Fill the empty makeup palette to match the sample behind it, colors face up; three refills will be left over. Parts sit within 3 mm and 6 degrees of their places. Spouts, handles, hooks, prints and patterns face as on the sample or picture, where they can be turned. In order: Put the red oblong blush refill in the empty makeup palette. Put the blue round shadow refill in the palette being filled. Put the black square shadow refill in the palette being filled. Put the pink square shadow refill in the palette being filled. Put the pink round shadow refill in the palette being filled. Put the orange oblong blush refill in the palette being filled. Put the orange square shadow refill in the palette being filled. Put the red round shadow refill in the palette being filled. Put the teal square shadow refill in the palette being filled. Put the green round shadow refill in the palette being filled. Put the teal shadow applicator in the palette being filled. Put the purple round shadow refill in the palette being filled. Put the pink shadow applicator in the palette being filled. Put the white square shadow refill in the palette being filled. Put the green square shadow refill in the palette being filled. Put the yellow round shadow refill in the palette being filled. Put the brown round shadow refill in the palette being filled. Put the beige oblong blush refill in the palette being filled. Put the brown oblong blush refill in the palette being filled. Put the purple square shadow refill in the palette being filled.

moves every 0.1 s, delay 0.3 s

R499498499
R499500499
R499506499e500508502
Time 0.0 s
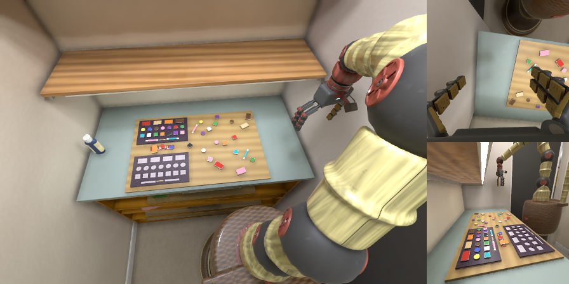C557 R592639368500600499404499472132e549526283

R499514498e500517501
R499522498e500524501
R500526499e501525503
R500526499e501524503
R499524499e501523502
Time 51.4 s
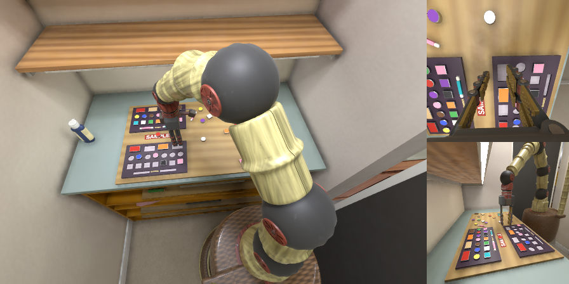C557 R460674374499600500513500401038e508541306

R553498516
R553498516501498499500
R553499516500498499500
R553501516
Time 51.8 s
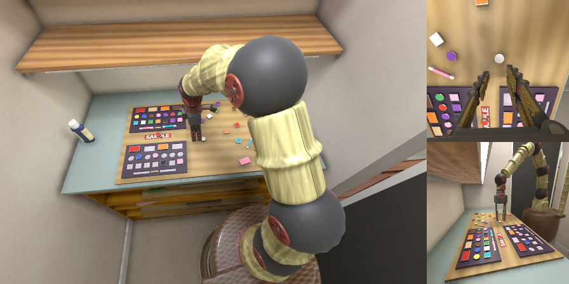C557 R480675381499600500515500401038e517540307

R550502515500499499500
R544504513
R534505510501498499500
R523505507
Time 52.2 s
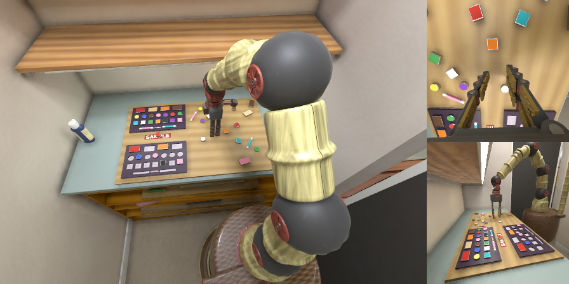C557 R501675387499600500517500401038e524539309

R514503503
hold
hold
hold
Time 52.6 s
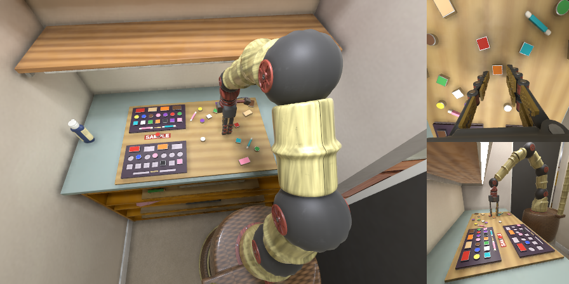C557 R512678391499600500519500402038e529540312

hold
hold
hold
R501501500
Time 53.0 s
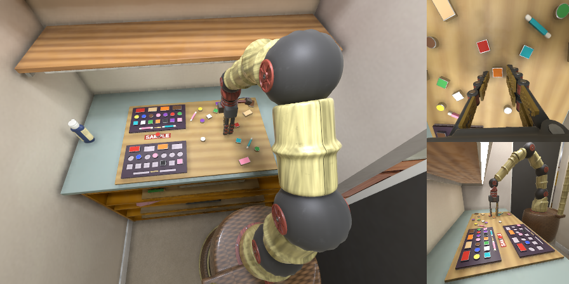C557 R513678391500600500519500402038e530540312

R501504500
R501506499
R501506499500500500484
R500504499
R500502500
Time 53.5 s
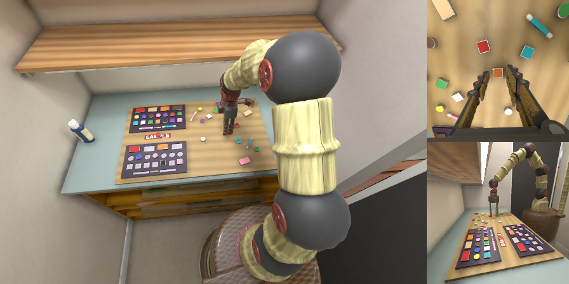C557 R513679392500600500519500402038e529541313

hold
R501499499
R501499499500500500482
hold
